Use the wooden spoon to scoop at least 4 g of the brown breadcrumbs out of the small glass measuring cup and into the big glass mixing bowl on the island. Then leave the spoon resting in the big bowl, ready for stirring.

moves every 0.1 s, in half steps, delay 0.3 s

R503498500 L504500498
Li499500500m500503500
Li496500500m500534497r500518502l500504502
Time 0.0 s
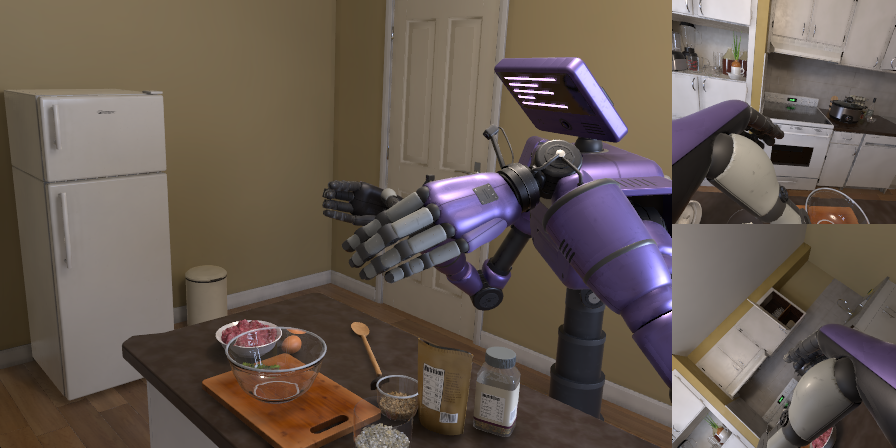C514 R522587692481485403405476522168t526482716i537682718m507683719r478684713l451681680e644693798 L523576527432566530556522580168t526519716i537318718m507317719r478316713l451319680e651617461

Li493500499m501576474r501572489l503539511
Li492500499m503592433r503602448l510593492
Li494499499m503563427r504583408l513603443
Li497500500m503524451r504536428l508562421
Lm501505482l502514441
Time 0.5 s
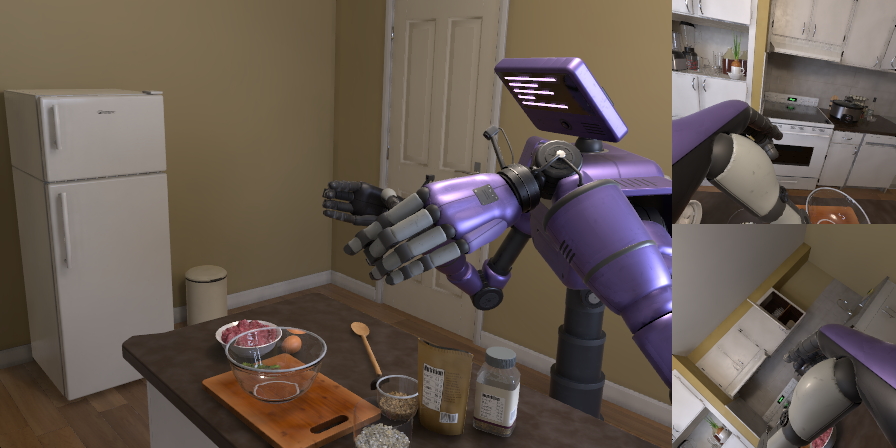C514 R522587691481485403405476522168t526482716i537682718m507683719r478684713l451681680e644693798 L523576527432566531557521580134t526519716i530318718m508400686r479395695l455372690e651617462

Lm500501489l500499479
Lr500500496l501500496
R503496500 L504494501m500500495l501500497
R503490500e489484509 L504488501r500500496e492476497
R504482501e489474512 L504482501r500500497e488474499
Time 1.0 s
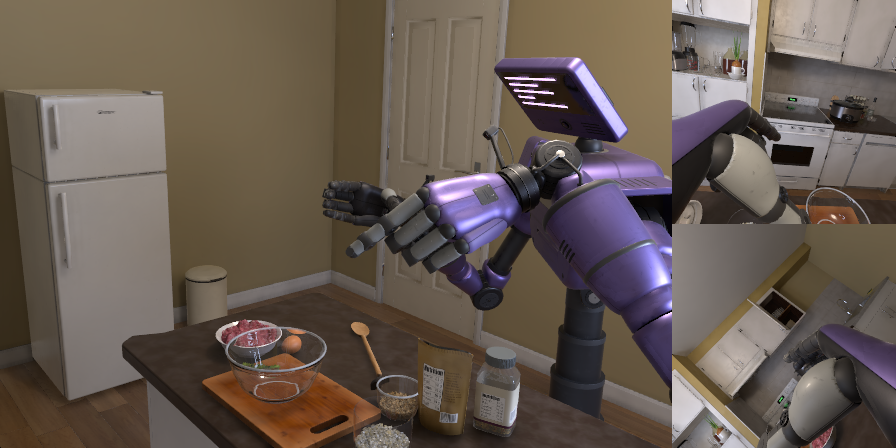C514 R522588691481485403405476522168t526482716i537682718m507683719r478684713l451681680e644693798 L523576527432566530556522580122t526519716i527318717m510424633r483431623l463433609e651617461

R506474499e489466515 L503474500r500499497l500499498e488466499
R504470498e489462515 L504470498e490460497
R503462500e489454512 L504462498r500499498l500499499e491452499
R503458500e488448513 L504456501r500499499e490446497
R504450501e486446512 L504448501e491438496
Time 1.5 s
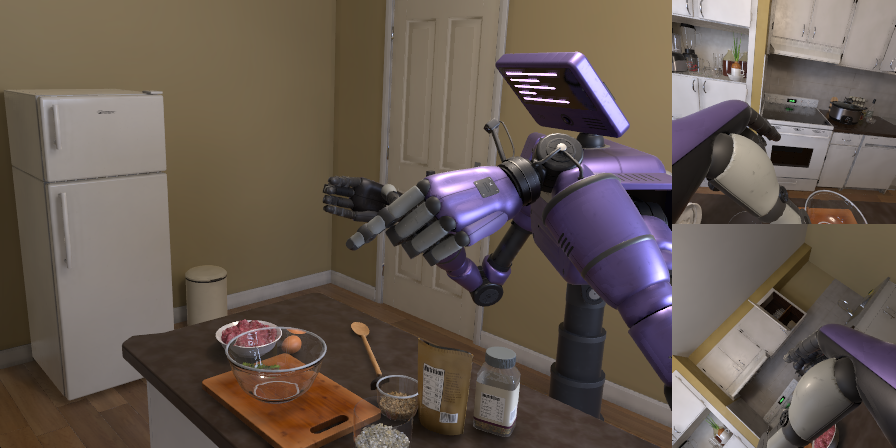C514 R522582691481485403405476522168t526482716i537682718m507683719r478684713l451681680e644688799 L523570528431566530556522580122t526519716i527318718m511424630r483431617l463432605e648614462

R503446500e482446507 L504444501e489432495
R504448498e484446508 L504448498e492436494
R504454498e487448511 L504454498e495442496
R503458500e491450509 L503458500e497446498
R503454500e490448507 L503454500e495442496
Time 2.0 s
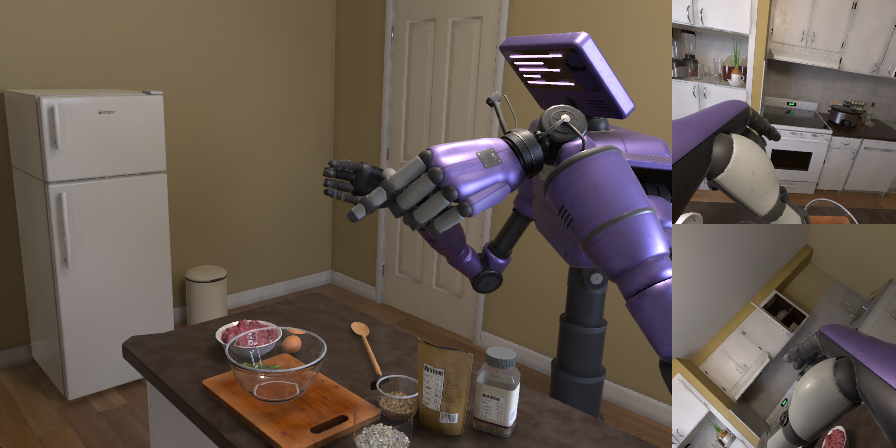C514 R522569691481485403405476522168t526482716i537682718m507683719r478684713l451681680e643675801 L523557528432566530556522580122t526519716i527318718m511424630r483430616l463432604e646603463

R503454500e489448509 L504454501e495442496
R503458500e490450510 L504456501e497446498
R503460500e491450509 L504458501e498446496
R503456500e490450507 L503456500e496442495
R504456498e489450509 L503456500e495444496
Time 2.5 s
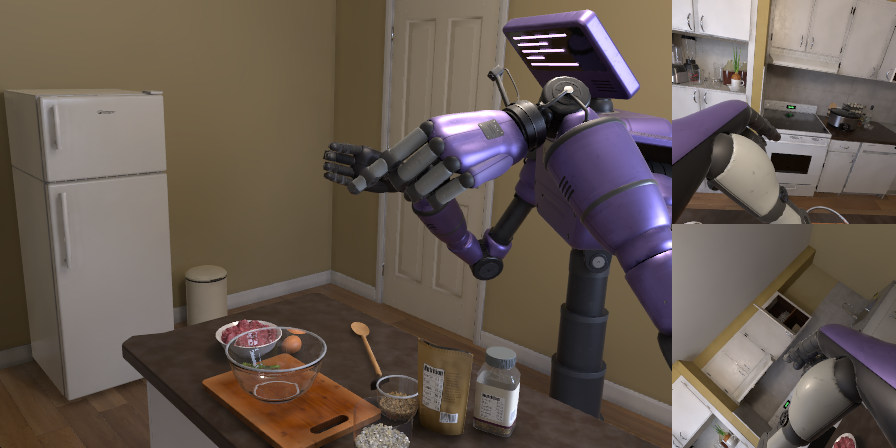C514 R522557691481485403405476522168t526482716i537682718m507683719r478684713l451681680e643663802 L523546528432566530556522580122t526519716i527318718m511424630r483430616l463432604e644593464

R504456498e487450508 L506454499e495442496
R504458501e490450507 L506456499e496444495
R504458501e490450510 L504458501e498446496
R503456500e487450508 L503456500e495444496
R503456500e487450508 L503456500e495444496
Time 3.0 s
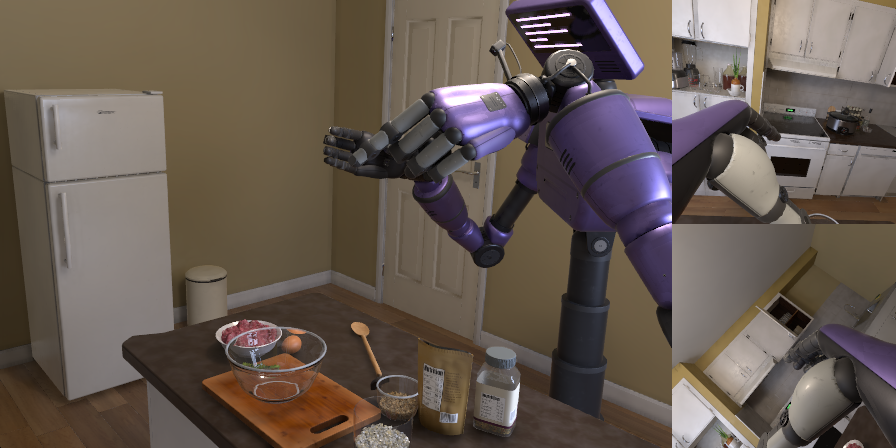C514 R522546691481485403405476522168t526482716i537682718m507683719r478684713l451681680e643651802 L523534528432566530556522580122t526519716i527318718m511424630r483430616l463432604e643583465

R504458498e489450509 L503458500e495446496
R504458498e487450508 L506454499e495444496
R504456498e487450508 L506454499e495444496
R503454500e487448508 L504456501e495444496
R503454500e487448508 L503456500e495444496
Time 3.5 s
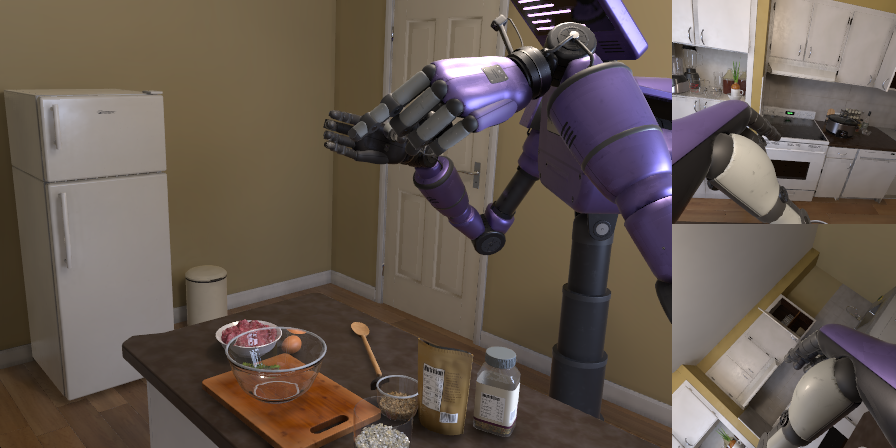C514 R522536691481485403405476522168t526482716i537682718m507683719r478684713l451681680e643641803 L523524528432567530556522580122t526519716i527318718m511424630r483430616l463432604e642575466

R504458498e489448509 L503456500e495446496
R506456499e487448508 L504454501e492444497
R506454499e485450507 L504454501e492444497
R503456500e484448508 L506456499e492446497
R503460500e486450509 L506458499e494450498
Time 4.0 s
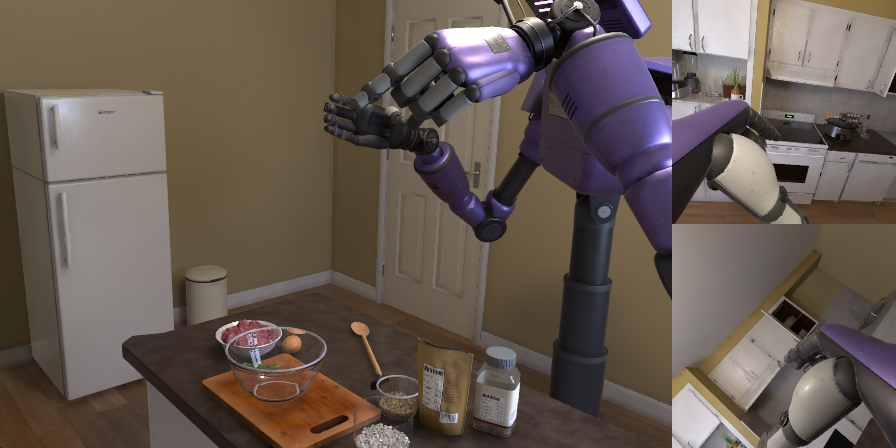C514 R522523691481485403405476522168t526482716i537682718m507683719r478684713l451681680e644627803 L523511528432566530556522580122t526519716i527318718m511424630r483430616l463432604e640563467

R504458498e486450509 L503458500e494450498
R504456498e485450507 L503456500e492448497
R506458499e487448508 L506456499e491450499
R504456501e486448509 L506456499e490450500
R503456500e484448508 L504456501e490450500
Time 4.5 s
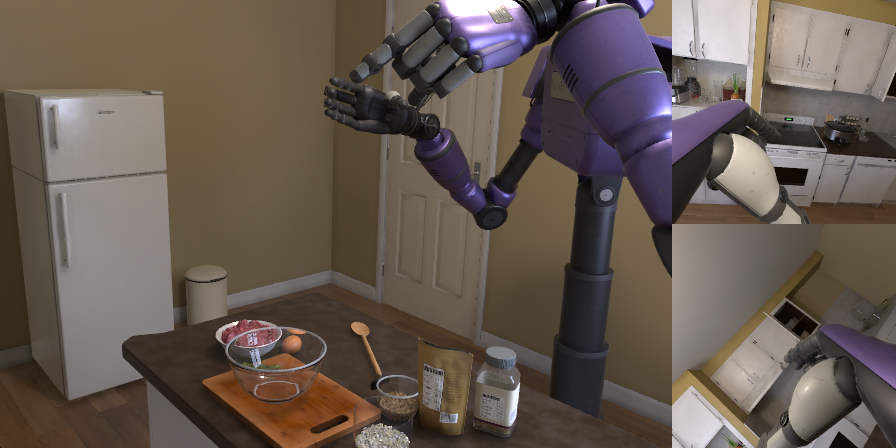C514 R522512691481485403405476522168t526482716i537682718m507683719r478684713l451681680e644616803 L523500528432566530556522580122t526519716i527318718m511424630r483430616l463432604e638553468

R504458498e484448508 L504456501e489452502
R504464498e489448512 L503462500e488458503
R504468498e492450514 L503468500e491466506
R503474500e489460512 L506474499e491474506
R504482501e486472509 L506482499e488482503
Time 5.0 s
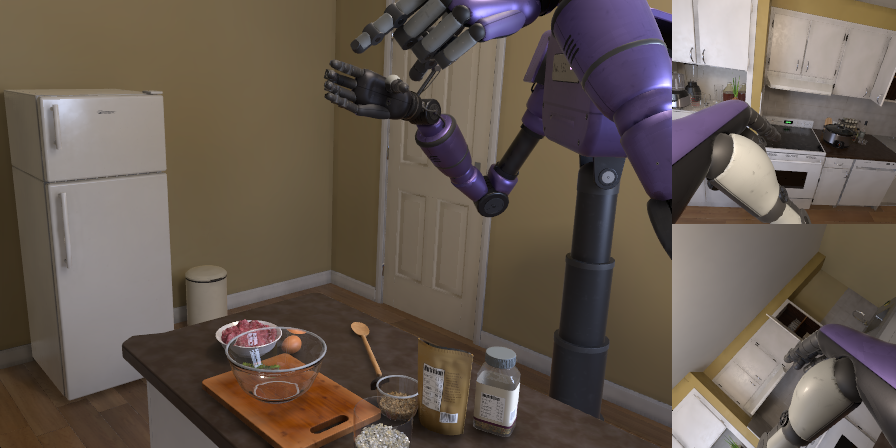C514 R522502691481485403405476522168t526481716i537682718m507683719r478684713l451681680e644606804 L523490528432566530556522580122t526519716i527318718m511424630r483430616l463432604e636546469

Re483484510 L504490501e486488502
Le488488499
R504496498
hold
hold
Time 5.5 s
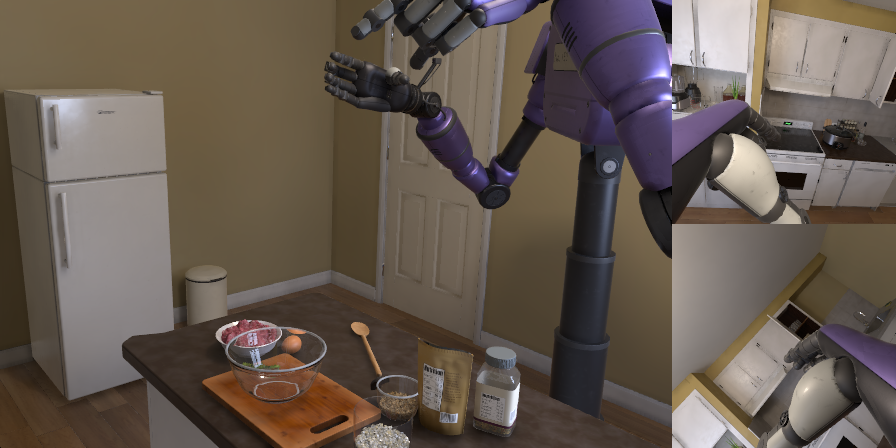C514 R522498692481485403405476522168t526481716i537682718m507683719r478684713l451681680e645599805 L523486528432566530556522580122t526519716i527318718m511424630r483430616l463432604e634543472

hold
L497504500500502500500t500492502i500508502
L490514503498502499500t500488502i500511502
L479532505494504498500t500488501i500512501
L467546508492508497500t500489500i500512500
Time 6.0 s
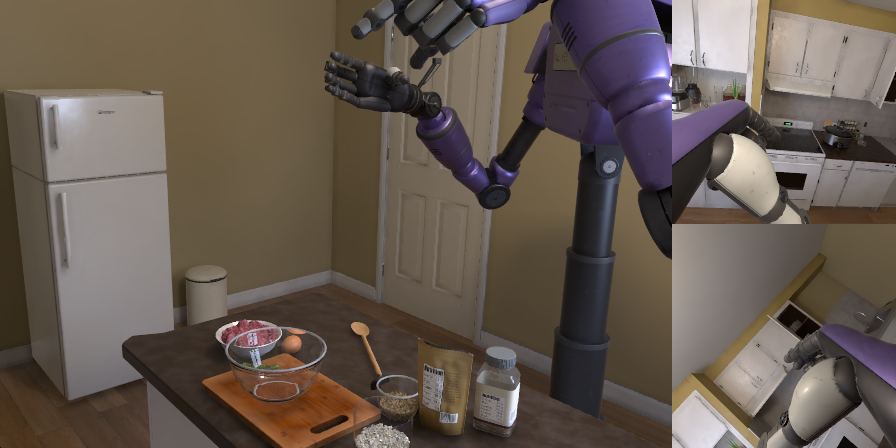C514 R522497692481485403405476522168t526481716i537682718m507683719r478684713l451681680e645599805 L522486528432567530557522579118t527517717i527321718m511424630r483430616l463432604e634543472

L457564511491510496500t500491500i500511500
L451578516490510497500t500490500i500511500
L451586519490508497500t500490500i500511500
L456588523490508497500t499490500i499511500e507522510
L461590526491510499500t499491500i499511500e513524509
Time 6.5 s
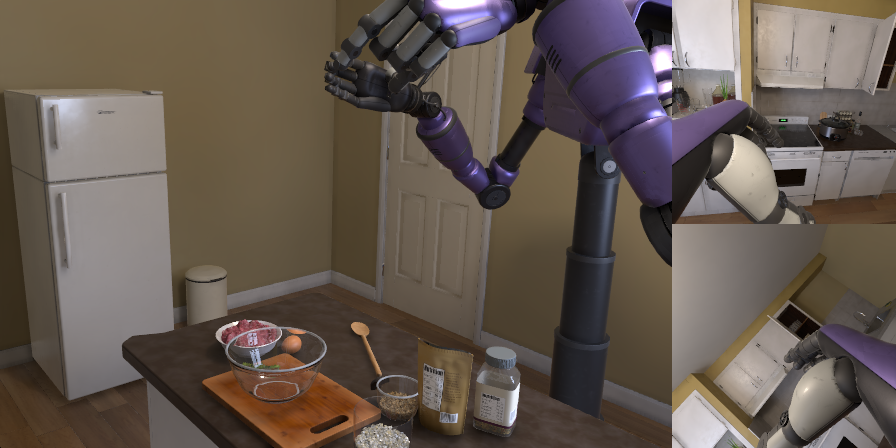C514 R522498692481485403405476522168t526481716i537682718m507683719r478684713l451681680e645599805 L512501530438573530564525573089t527497718i527342720m511424630r483430616l463432604e637549474

L464592528491508499500t500491500i500511500
L470594530491508499500t500491500i500511500
L475594534493508500500t500491500i500512500
L481594536493508500500t500491500i500512494
L486592539493508500500t500491500i501513486e493530522
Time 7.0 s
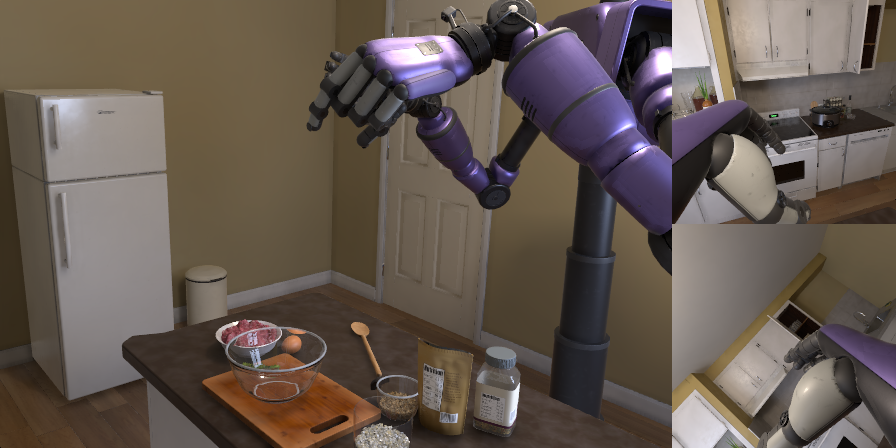C514 R522497691481485403405476522168t526481716i537682718m507683719r478684713l451681680e645599805 L500527538444579527571529564064t526482718i526360720m511424630r483430616l463432604e642555476

L491594543492508497500t500490499i502512480e489528522
L495594544492508497500t500490492i502510486e487534528
R503498500 L499592546494508498500t501489485i502510493e489540532
L503592547494508498500t502491483i501503498e488540533
L507592548494508495500t502490486i501505500e485540534
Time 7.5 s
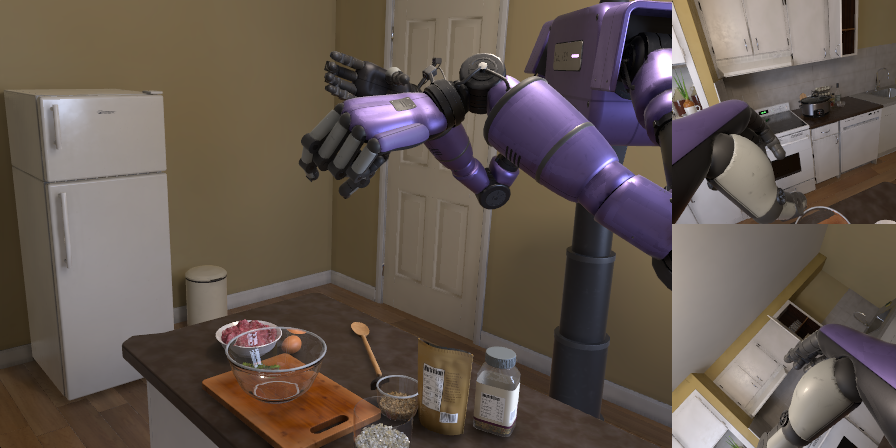C514 R522497691481485403405476522168t526481716i537682718m507683719r478684713l451681680e645599805 L495553548449583524577531555037t526466716i529382699m511424630r483430616l463432604e646562480

L512588551494508495500t501490492i500503500e484540535
L517584552492508497500t501491497
L522580551492510497500t499500502i500505498m500500499r500499498l501500499
L527582552494510495500t500506501i500501499m500500501r500500499l501500500
L530584554494510495500t500502499m500500501e491536536
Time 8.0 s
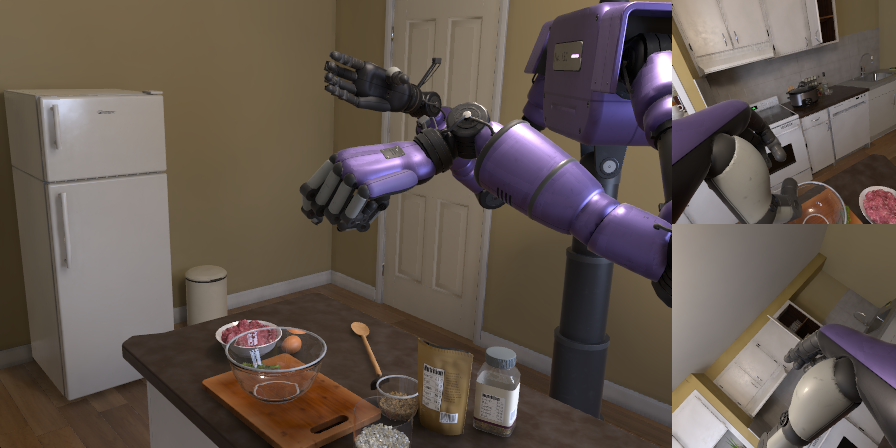C514 R522497692481485403405476522168t526481716i537682718m507683719r478684713l451681680e645599805 L496576560454586521582532548019t529451696i530388698m511424630r483430616l463432604e648569485

L532582558492510494500t501494498r500500501e490534535
L538580557492510494500i500500501e490534537
L543576556492510494500e494534535
L548576557490510493500t500499500i500501500e494532535
L548574557490512493500e491530536
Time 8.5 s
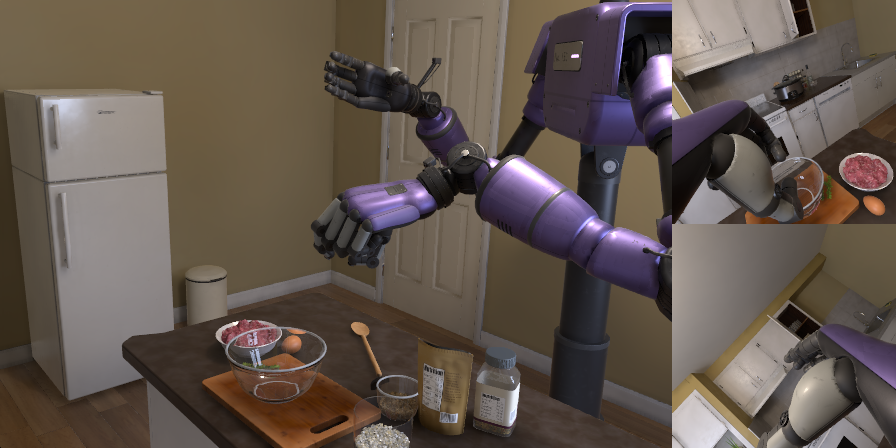C514 R522497692481485403405476522168t526482716i537682718m507683719r478684713l451681680e645599805 L504601576459590516587533537015t529448696i530388698m511424630r483430616l463432604e652579493

L548574557490512493500e491530536
L546578556489512492500
L544578555490514490500
L537578547491512489500
L531576540492510484500e469520532
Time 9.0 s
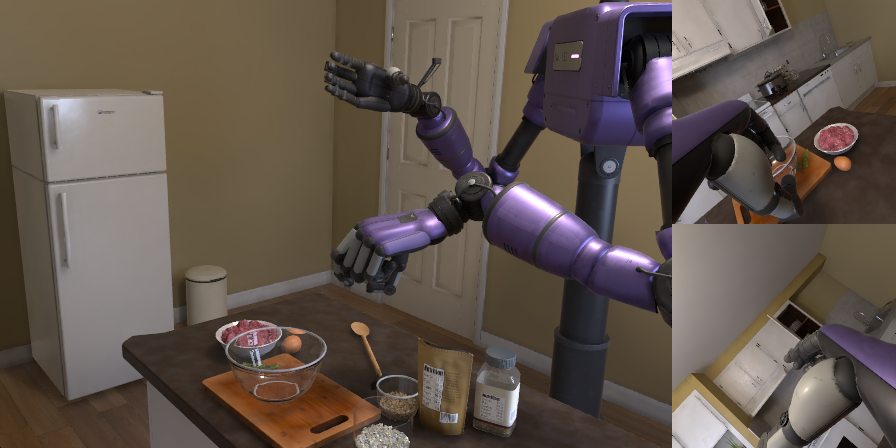C514 R522497692481485403405476522168t526481716i537682718m507683719r478684713l451681680e645599805 L517622591465593508592532525014t529447696i530388698m511424630r483430616l463432604e656587501

L519572529494508481500e454514529
L509568519497506478500e449512529
L502566507498504476500e443510530
L497562500499502474500e440510531
L496552499499500477500e444508529
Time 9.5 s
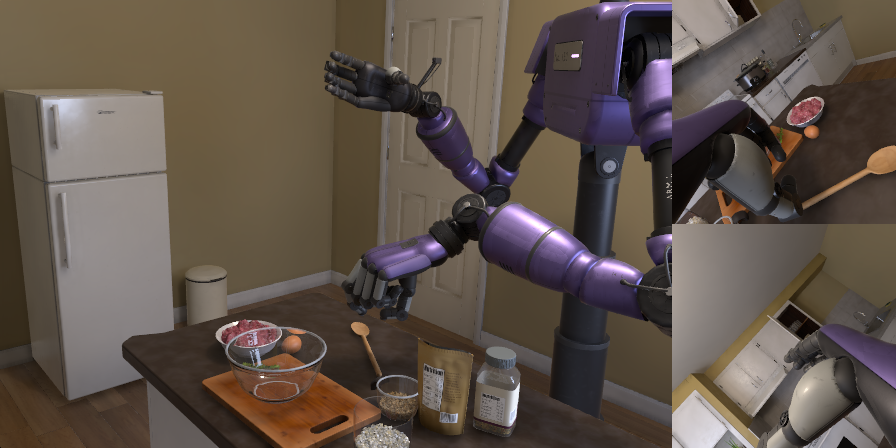C514 R522497692481485403405476522168t526481716i537682718m507683719r478684713l451681680e645599805 L524642600477597502596522515014t529447696i530388698m511424630r483430616l463432604e655592507

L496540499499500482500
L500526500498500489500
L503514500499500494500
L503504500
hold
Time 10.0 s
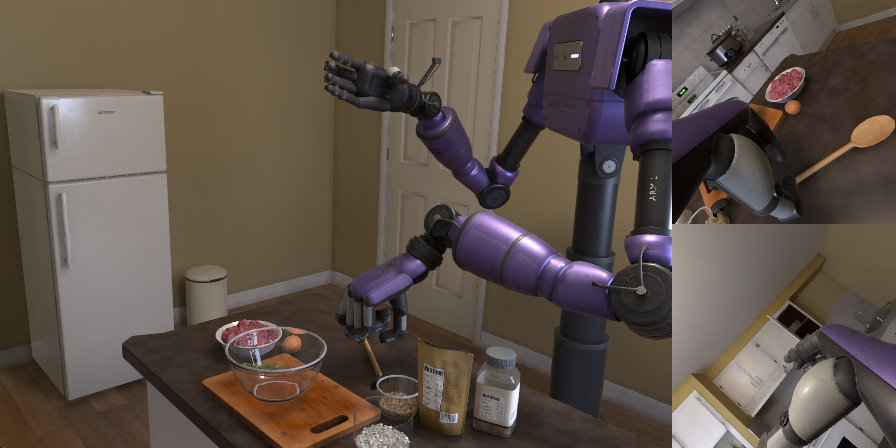C514 R522497692481485403405476522168t526481716i537682718m507683719r478684713l451681680e645599805 L524658601499600500599501514014t529447696i530388698m511424630r483430616l463432604e644594514

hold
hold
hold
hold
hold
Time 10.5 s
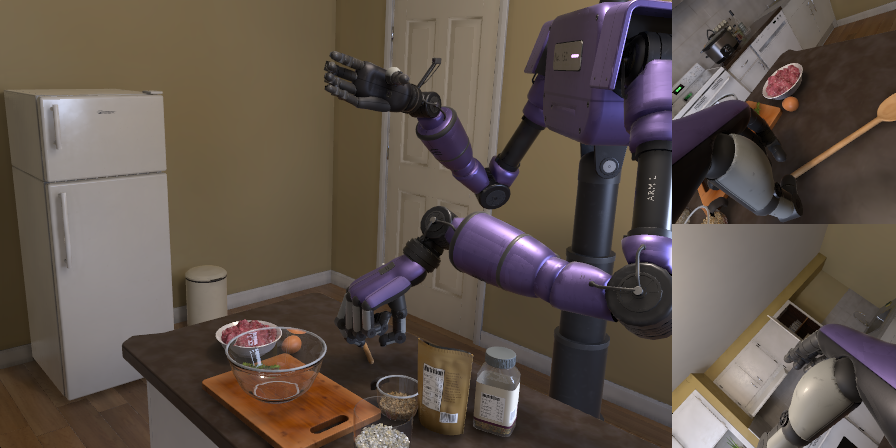C514 R522497692481485403405476522168t526481716i537682718m507683719r478684713l451681680e645599805 L524659601500600500599500514014t529447696i530388698m511424630r483430616l463432604e644594514

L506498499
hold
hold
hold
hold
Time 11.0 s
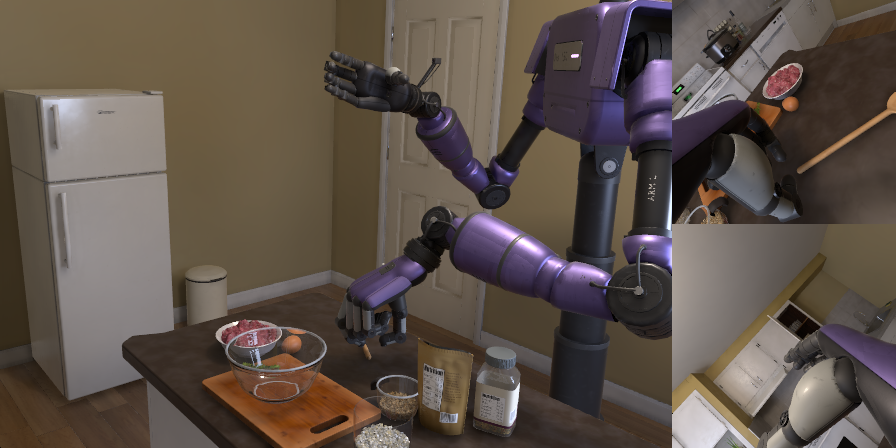C514 R522497692481485403405476522168t526481716i537682718m507683719r478684713l451681680e645599805 L525659601500600500599500514014t529447696i530388698m511424630r483430616l463432604e644594514

L501500513
L498500526
L496502546
L492502561500500500500
L491502570
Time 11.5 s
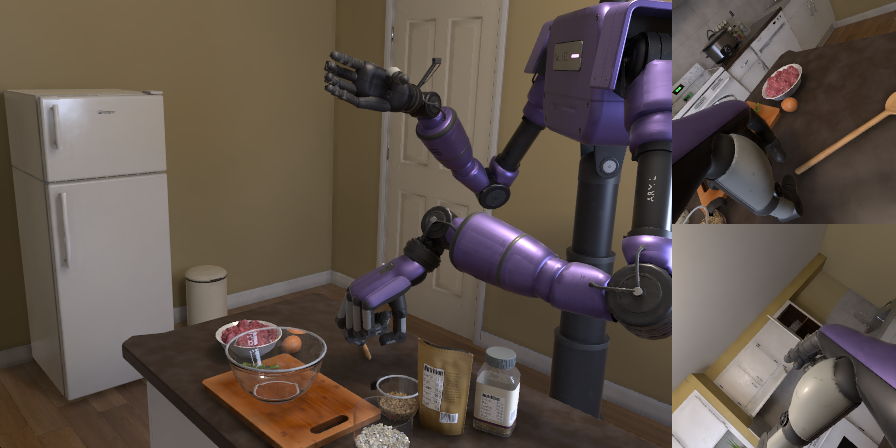C514 R522497691481485403405476522168t526481716i537682718m507683719r478684713l451681680e645599805 L524659604500600500599500514014t529447696i530388698m511424630r483430616l463432604e643595516

L491504570e451522571
L494510560e456516560
L497516542
L500516520
L504514505
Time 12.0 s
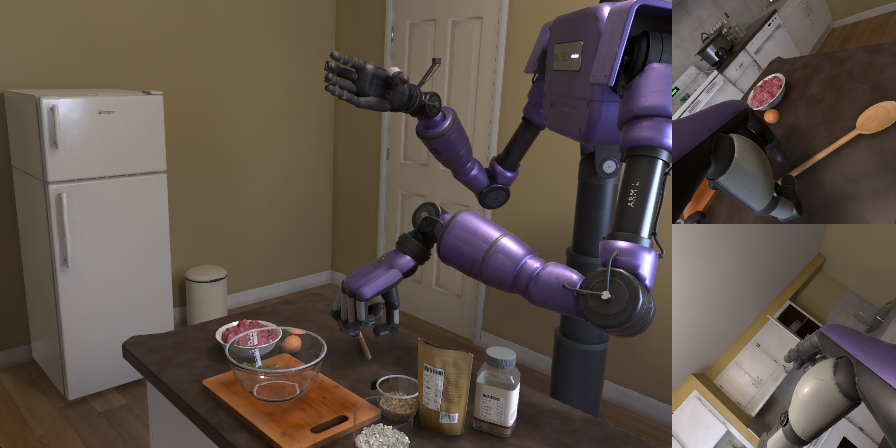C514 R522498692481485403405476522168t526481716i537682718m507683719r478684713l451681680e645599805 L521661621500600499599500514014t529447696i530388698m511424630r483430616l463432604e636602531

hold
hold
L503498500
hold
hold
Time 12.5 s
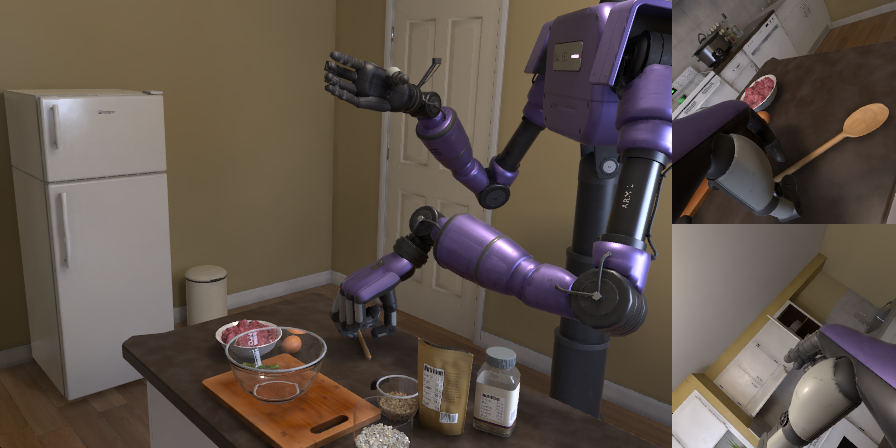C514 R522497692481485403405476522168t526481716i537682718m507683719r478684713l451681680e645599805 L521664624500600500599500514014t529447696i530388698m511424630r483430616l463432604e636603534

L501502498
L501504498
L503506500
L503504500
L503506500500498500500
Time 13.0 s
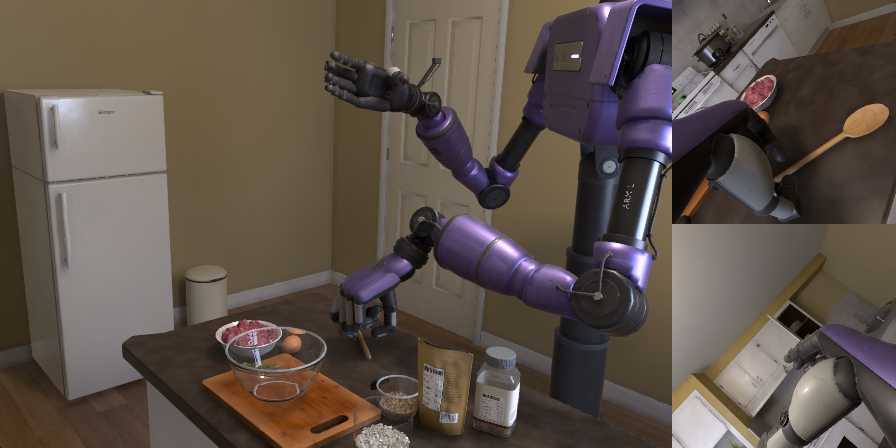C514 R522497692481485403405476522168t526481716i537682718m507683719r478684713l451681680e645599805 L521665624500600500599500514014t529447696i530388698m511424630r483430616l463432604e636603533

L503508500
L503510500500500500500
L502510501
L503510500
L503510500
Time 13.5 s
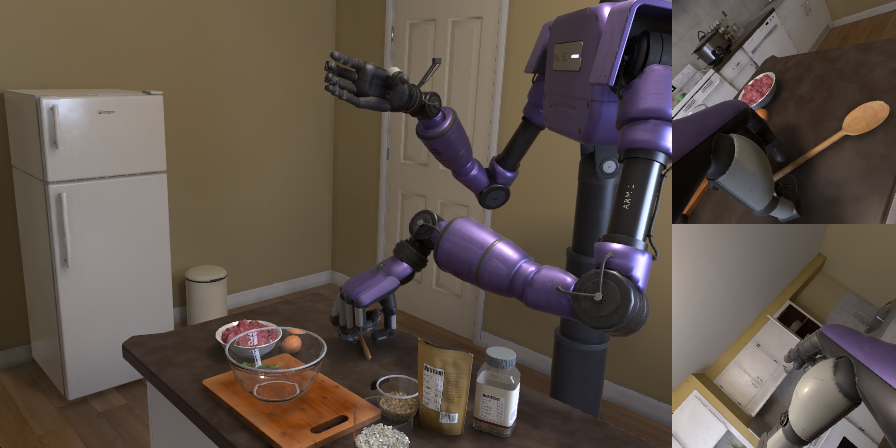C514 R522497692481485403405476522168t526481716i537682718m507683719r478684713l451681680e645599805 L521667624500600500599500515014t529447696i530388698m511424630r483430616l463432604e637603534

L503510500
R504498501 L503498500
hold
R503498500 Li499500501
hold
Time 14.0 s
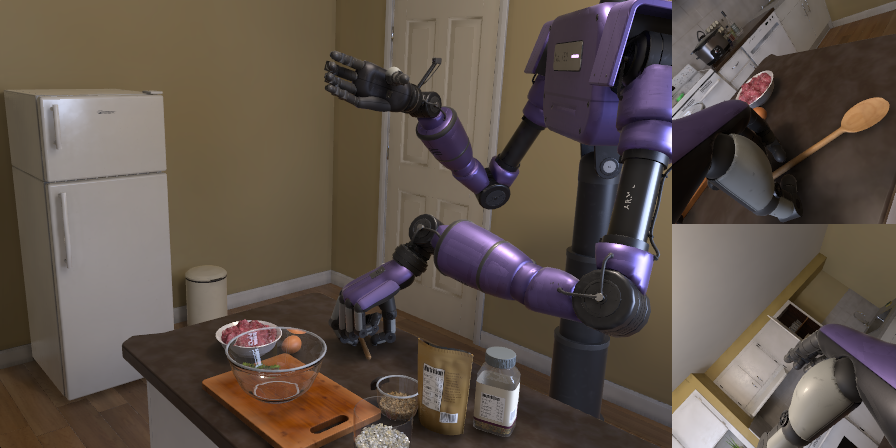C514 R522497692481485403405476522168t526481716i537682718m507683719r478684713l451681680e645599805 L521669624500600500599500515014t529447696i530389697m511424630r483430616l463432604e638603534

hold
hold
Lt500499500i500501500
L503500500t500495500i501505500
hold
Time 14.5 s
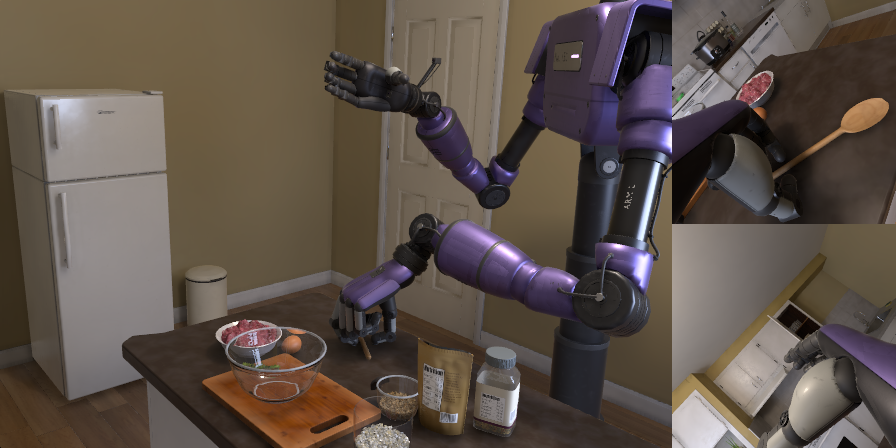C514 R522497692481485403405476522168t526481716i537682718m507683719r478684713l451681680e645599805 L521669624500600500599500515014t529447696i530389698m511424630r483430616l463432604e638603534

Li500505500
Lt500498500i500505500
Li500505500
Lt500498500i501505500
Lt500497500i501505500m499499500
